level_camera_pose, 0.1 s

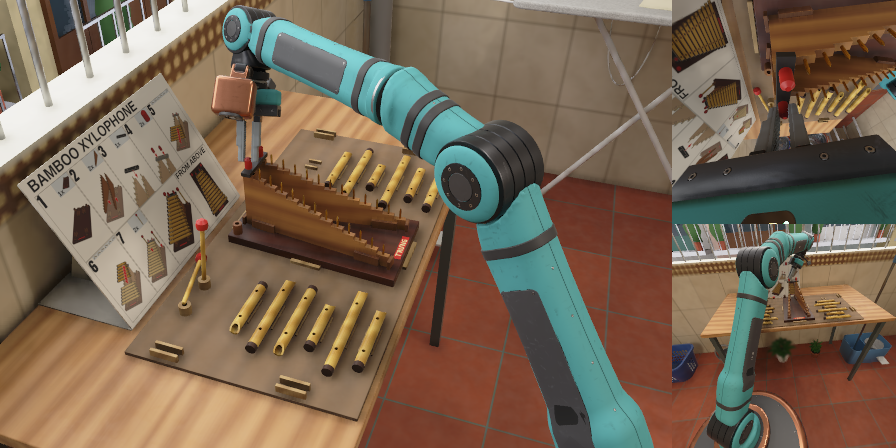R -161 686 1119, -4 87 -49, 100 0 -8, 13. Camera 1646, 0 60 80, 100 0 0
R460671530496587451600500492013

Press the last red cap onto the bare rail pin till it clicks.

R460674530496587451600500492000
